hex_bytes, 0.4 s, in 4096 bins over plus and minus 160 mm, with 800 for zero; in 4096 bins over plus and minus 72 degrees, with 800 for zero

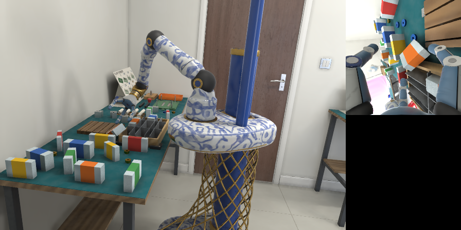R -268 423 1364, -40 55 -73, 62 75 22, 118, tips 0 -67 147, 58 34 147, -58 33 147. Base. Camera 1342, 1 28 96, 100 -5 0

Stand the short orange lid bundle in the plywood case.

8147F38407F27D88152C48008228018008008008117FE801800800800
